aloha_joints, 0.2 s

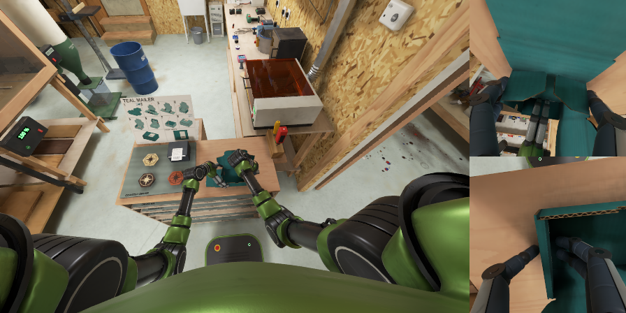R joints -23 8 85 -39 -105 -70, 493 -124 900, 6 0 -100, 2 100 0, 24, tips 0 -21 144, 12 20 145, -12 20 146. L joints -10 -3 91 31 -45 -165, 497 17 909, -3 -65 -76, 100 4 -7, 117, tips 0 67 146, 12 -65 147, -12 -67 147. Torso joints 770. Base. Camera 102 -6 1761, 52 -5 -85, -9 -100 0
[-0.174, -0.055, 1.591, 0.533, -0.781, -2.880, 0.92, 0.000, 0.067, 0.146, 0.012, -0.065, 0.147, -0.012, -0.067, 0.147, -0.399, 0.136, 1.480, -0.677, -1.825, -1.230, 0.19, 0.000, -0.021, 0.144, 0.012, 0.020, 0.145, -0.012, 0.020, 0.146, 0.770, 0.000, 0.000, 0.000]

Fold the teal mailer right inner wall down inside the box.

[-0.174, -0.055, 1.591, 0.534, -0.780, -2.881, 0.90, 0.000, 0.066, 0.146, 0.012, -0.064, 0.147, -0.012, -0.066, 0.147, -0.397, 0.134, 1.517, -0.683, -1.850, -1.252, 0.25, 0.000, -0.024, 0.144, 0.012, 0.024, 0.146, -0.012, 0.023, 0.146, 0.770, 0.000, 0.000, 0.000]
